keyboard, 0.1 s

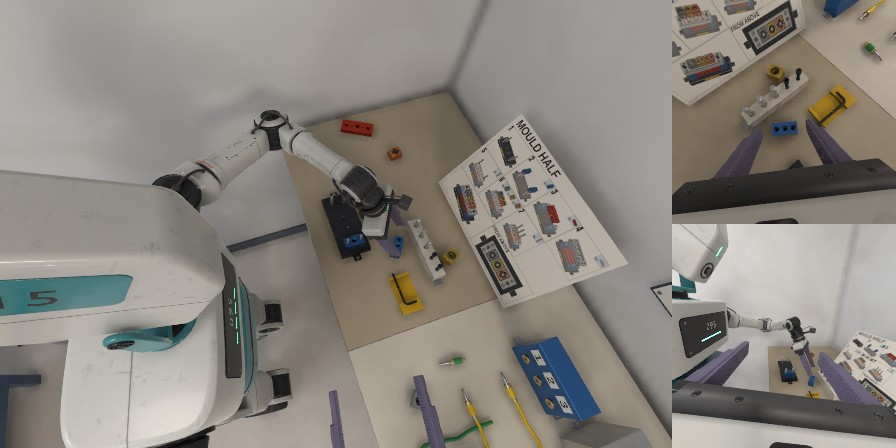R 72 571 -26, -16 7 99, 99 8 15, 128. L 175 813 335, 46 88 -11, -22 0 -98, 80. Base. Camera 1780, 1 91 42, 100 -1 0

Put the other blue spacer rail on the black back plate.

L> d3 f6 e1
